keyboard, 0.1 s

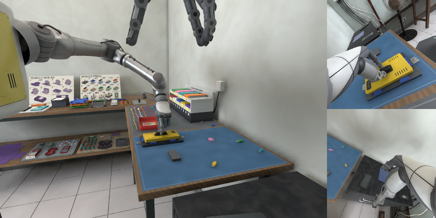R 8 -45 312, 0 100 0, 100 0 4, 104, tips 9 -10 133, 25 112 135, 7 113 135, -11 113 131. L -19 317 775, -5 100 -6, -27 5 96, 0, tips 17 -44 134, 17 -69 135, 7 -48 68, -11 -46 60. Base. Camera 364, 0 25 97, 100 2 0

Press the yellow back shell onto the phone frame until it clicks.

-
